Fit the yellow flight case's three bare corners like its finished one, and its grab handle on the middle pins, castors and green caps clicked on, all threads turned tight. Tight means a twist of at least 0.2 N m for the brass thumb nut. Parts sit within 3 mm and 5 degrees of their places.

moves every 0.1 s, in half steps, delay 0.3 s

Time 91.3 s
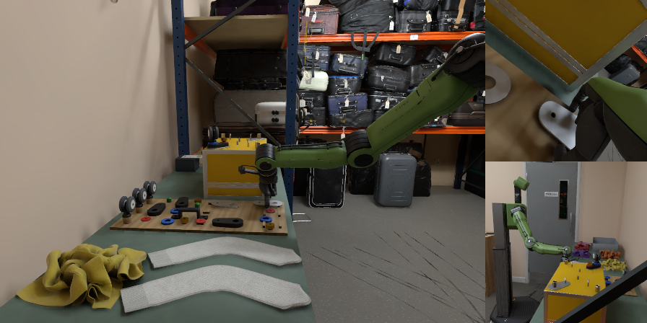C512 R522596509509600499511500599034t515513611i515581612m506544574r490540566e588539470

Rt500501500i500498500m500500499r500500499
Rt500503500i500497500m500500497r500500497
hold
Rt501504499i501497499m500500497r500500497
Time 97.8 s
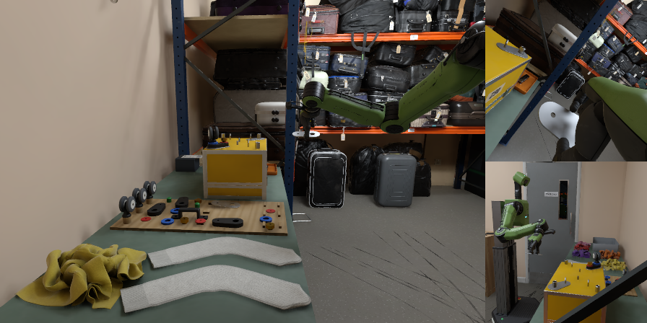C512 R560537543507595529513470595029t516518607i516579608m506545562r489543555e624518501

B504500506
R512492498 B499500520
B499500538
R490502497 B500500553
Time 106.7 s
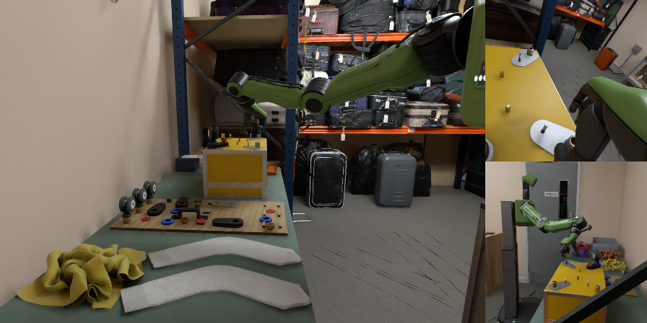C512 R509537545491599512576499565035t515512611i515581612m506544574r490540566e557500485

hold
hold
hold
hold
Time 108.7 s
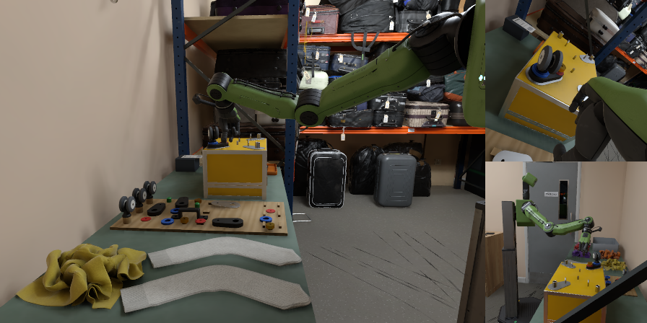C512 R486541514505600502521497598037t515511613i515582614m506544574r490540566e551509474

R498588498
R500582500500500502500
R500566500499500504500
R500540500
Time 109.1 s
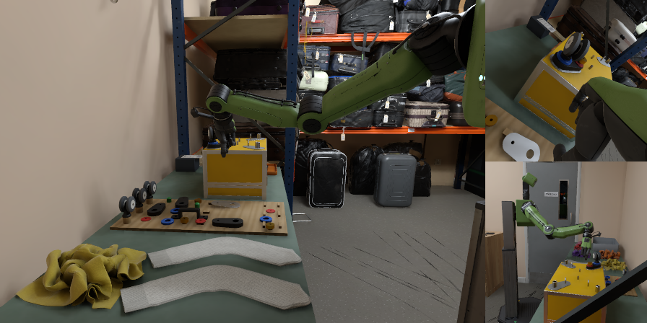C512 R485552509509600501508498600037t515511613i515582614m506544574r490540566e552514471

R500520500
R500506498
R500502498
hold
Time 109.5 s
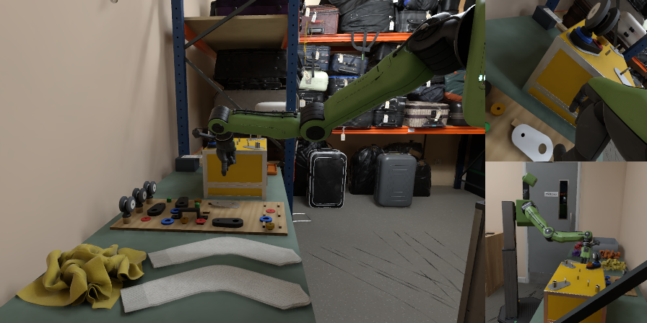C512 R485566509508600501507499600037t515511613i515582614m506544574r490540566e553519469

hold
hold
R500508500e498508500
R500524500e498524500
R500540500e498538498
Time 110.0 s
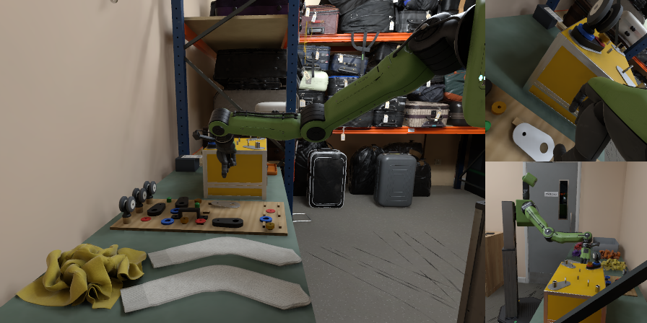C512 R485568509508600501507499600037t515511613i515582614m506544574r490540566e553519468

R498550500e498544498
R498552500e498544498
R500548500e500544498
R500540500e500542500
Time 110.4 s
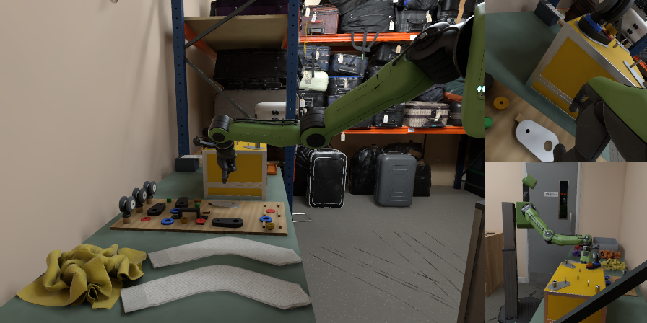C512 R485574509508600501507499600037t515511613i515582614m506544574r490540566e553524468

R500530500e500540502
R500514500e498524502
hold
R500498498
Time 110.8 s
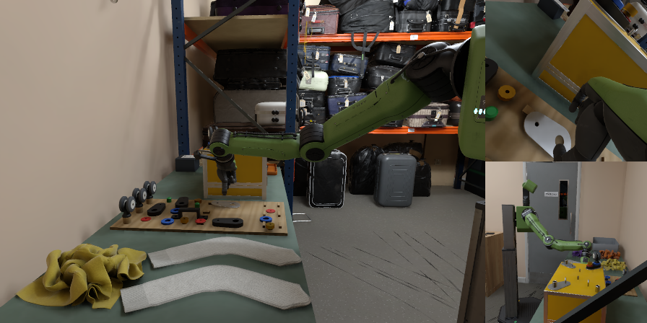C512 R485584509508600501507499600037t515511613i515582614m506544574r490540566e553534468

hold
hold
hold
hold
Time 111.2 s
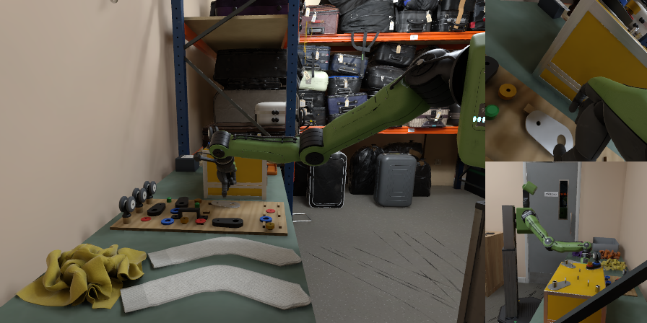C512 R485585509508600501507499600037t515511613i515582614m506544574r490540566e553537469

hold
R500508500500500502500
R498520500
R498532500501500506500
R496540501503500510500
R498540502501500508500
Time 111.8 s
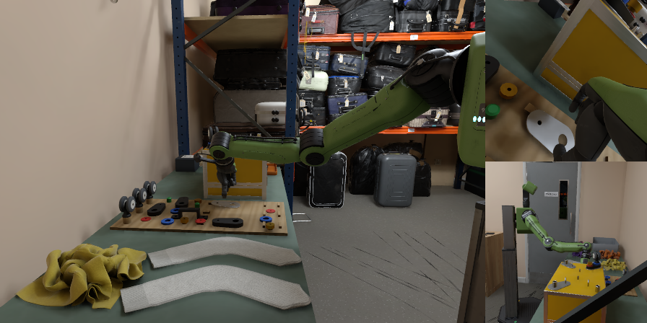C512 R485586509507600501507499600037t515511613i515582614m506544574r490540566e553537468

R498532500501500506500
R498520500501500506500
R498512500
hold
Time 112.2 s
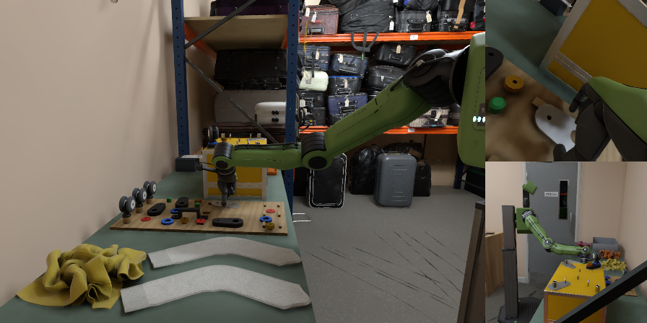C512 R484595509501600501507499600037t515511613i515582614m506544574r490540566e554540467

R500506500500500500500
hold
hold
Rt503500501
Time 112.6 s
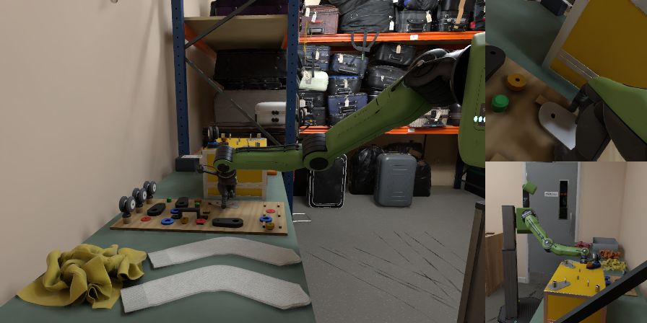C512 R483596509499600501507499600037t514511612i515582614m506544574r490540566e555540467

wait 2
Rt503505495i501495494
hold
Rt502505495i501496495
Rt499499500i500500499
Rt499501501i500497500m500500499r500500499
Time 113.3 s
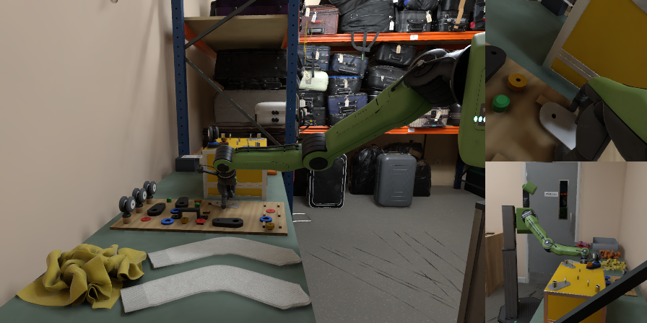C512 R483596509499600501507499600035t514512611i515581612m506544574r490540566e554540467

Rt499503501i500495500m500500497r500500497
Rt501505499i501495499
Rt501506498m500500497r500500497
Rm500500497r500500497
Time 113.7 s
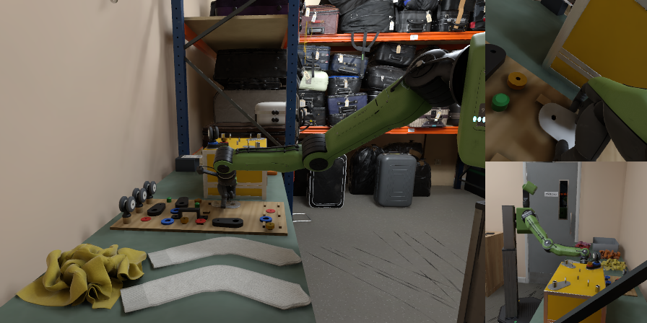C512 R483597509499600502507499600030t515515608i516578608m506544574r490540566e555541467

Ri500496499m500500497r500500497
Rm500500497r500500497
R500498498m500500497r500501497
R500494498
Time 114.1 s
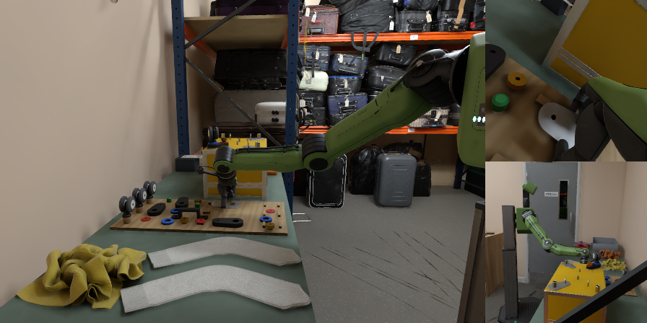C512 R483597509499600502507498600029t516516608i516576608m506544570r490540562e555541467

R502488500500500498500m500500497r500501498
R502478500499500494500
R502464498499500492500m500501498r500501498
R502454498499500492500
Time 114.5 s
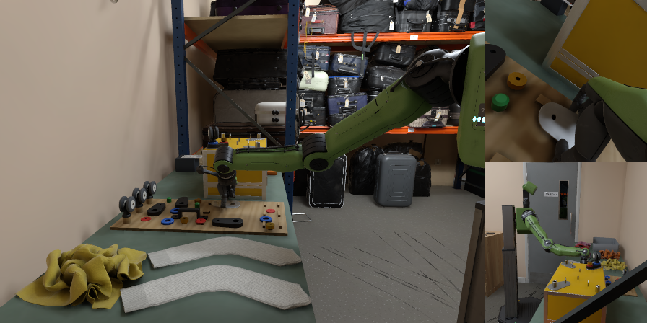C512 R483597509499600502507498600029t516516608i516577608m506544566r490541558e555541467

R502456498499500492500
R504468499
R502482498
R502494500500500498500
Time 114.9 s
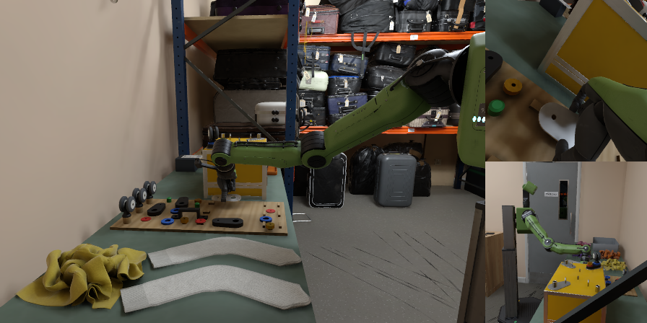C512 R484590509504600501507498600029t516516608i516577608m506545564r490542556e554538468

hold
hold
hold
hold
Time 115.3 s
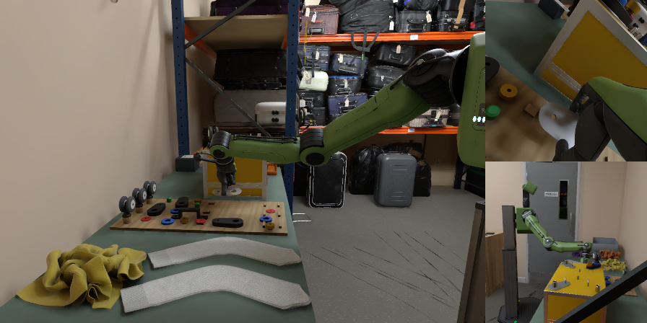C512 R484585509507600501507498600030t516516608i516577608m506545564r490542556e553537469

R500486498
R499472496
R492460485498496498500
R486460468495490495500
R478480444489480492500
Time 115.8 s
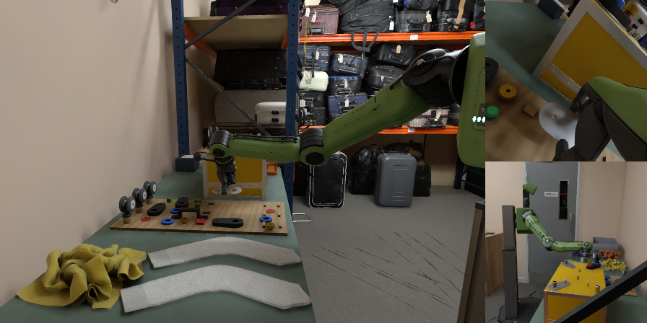C512 R484582508507600501507498600030t516516608i516577608m506545564r490542556e553536469

R471502423485472490500
R466512412483468490500
R464510410483466491500
R465508408485466494500
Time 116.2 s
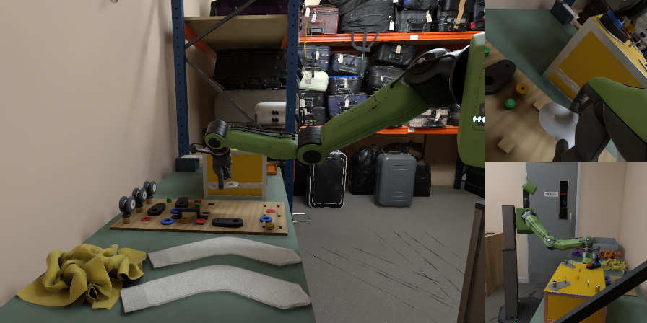C512 R481578499512599497496504600030t516516608i516577608m506545564r490542556e551536467

R467504408485466494500
R467498406485466494500
R469496407487466494500
R471492405486464496500
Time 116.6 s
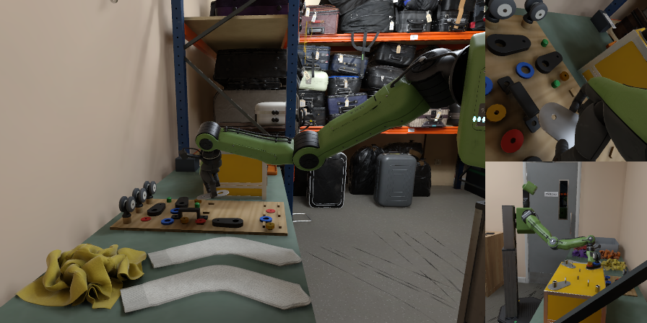C512 R474580479520597489472516595030t516516608i516577608m506545564r490542556e546538458

R471490405488464496500
R473486407488464498500
R475482407490464499500
R477478406490464499500
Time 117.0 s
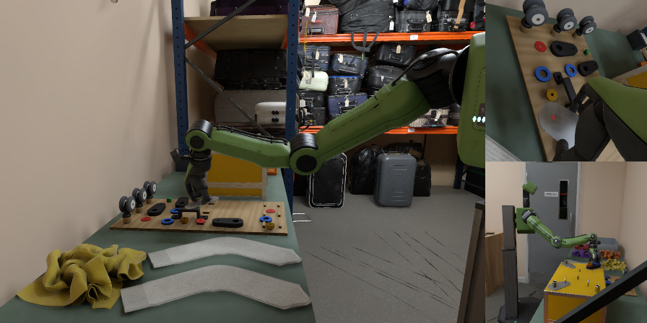C512 R468578459527595486449527582030t516516608i516577608m506545564r490542556e541538447

R479476406490464499500
R481474406492462501500
R483472407492462501500
R485468407492464501500
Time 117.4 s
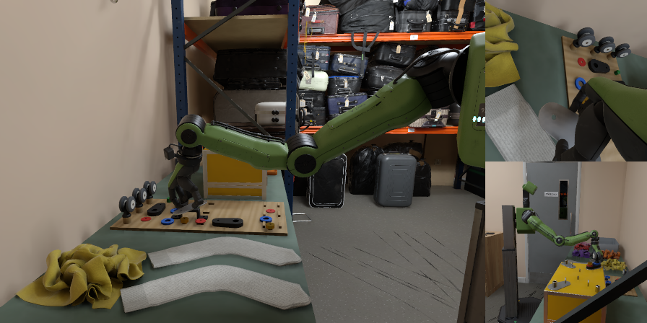C512 R463574439533594487429533563030t516516608i516577608m506545564r490542556e537537437

R487466409493464503500
R489464409495462503500
R491462410495462503500
R495460410495462503500
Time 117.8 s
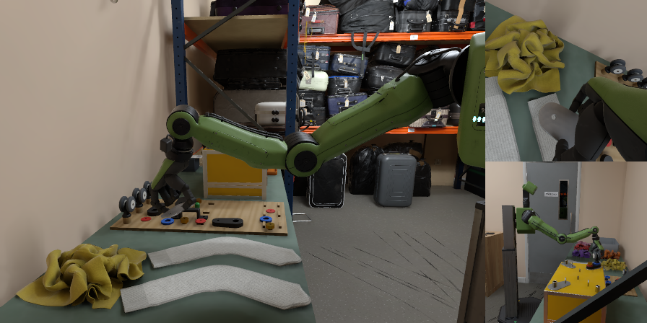C512 R460568419535593492415535538030t516516608i516577608m506545564r490542556e534534426

R497456411495464505500
R498454413497464508500
R502454413497462508500
R504452416499464508500
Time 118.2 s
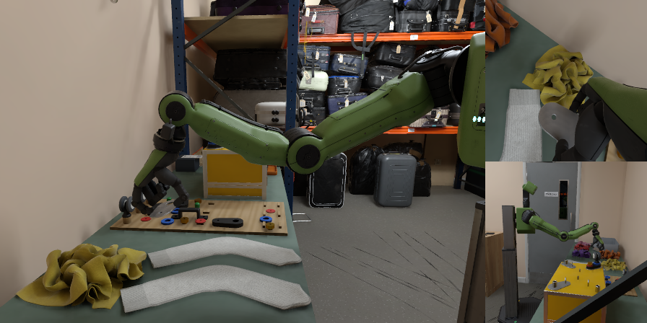C512 R458560400534594499406534511030t516516608i516577608m506545564r490542556e532530416

R506452416499464508500
R508450418499464508500
R510450419499464510500
R514448419500464512500
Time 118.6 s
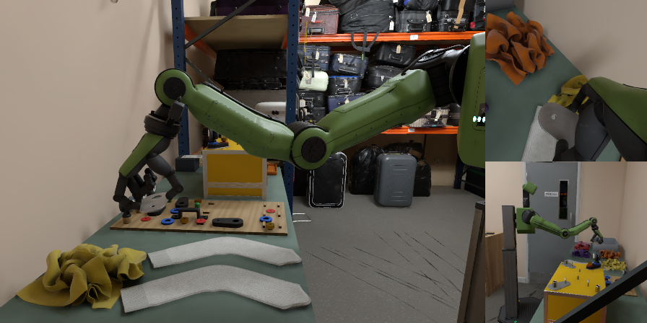C512 R458550382527596506405528484030t516516608i516577608m506545564r490542556e531526405

R515448421500464512500
R517450428501466510500
R518452434501470510500
R515466454501478508500t499505498m500500499r500501500
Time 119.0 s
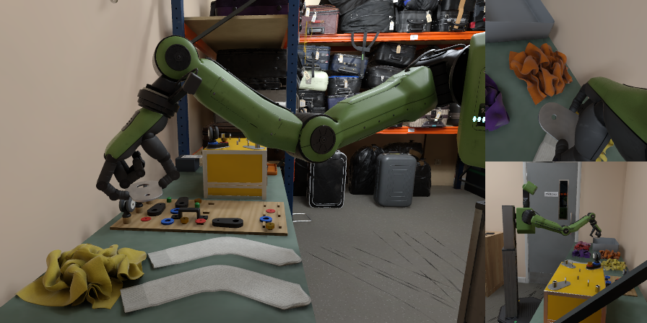C512 R460539365517598512412521458030t516516608i516577608m506545564r490542556e532520395

R510480473501486504500
R504492486
R501498496
hold
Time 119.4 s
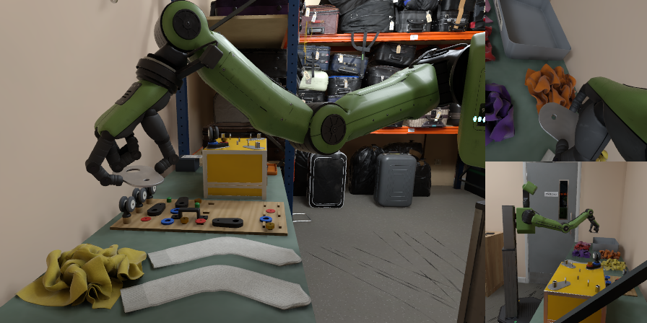C512 R462530353508598516420516442029t515516608i516577608m506545563r490543556e533515388

hold
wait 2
B500500505
B500500512
B500500521
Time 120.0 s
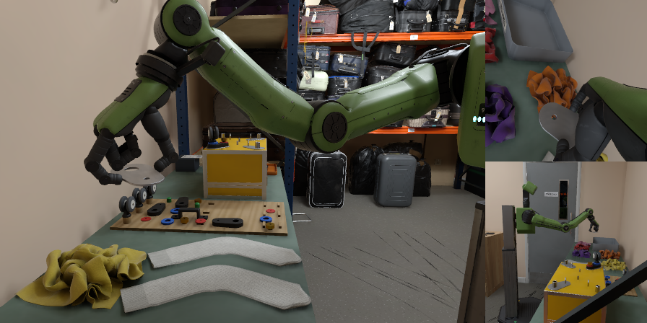C512 R463529352507598516421516440029t515517608i516577608m506545563r490543556e533514387

R501500496 B500500530
B500500538
B500500545
R500498498 B500500551
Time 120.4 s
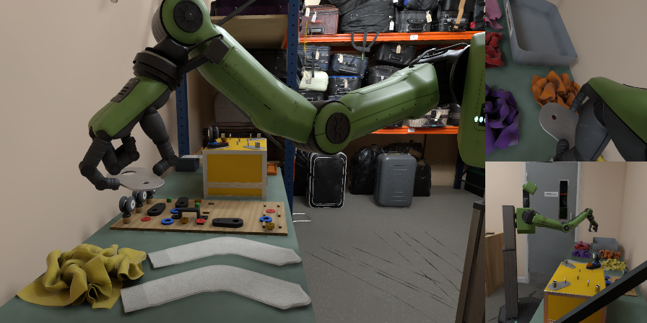C512 R464529345507598516424516437029t515517608i516577608m506545563r490543556e533514383

B500500558
B500500564
R502500498 B500500570
B500500574
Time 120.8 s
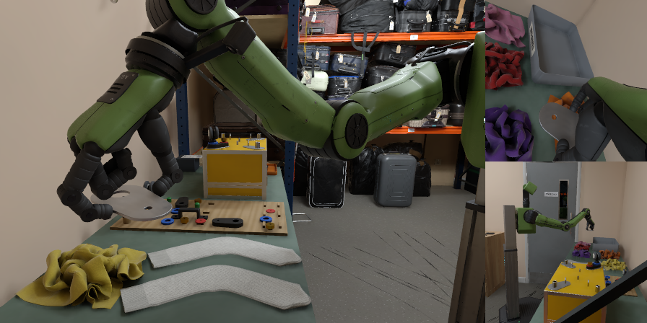C512 R472529320504598517434516427029t515517608i516577608m506545563r490543556e535514370

B500500577
B500500579
B500500581
B500500582
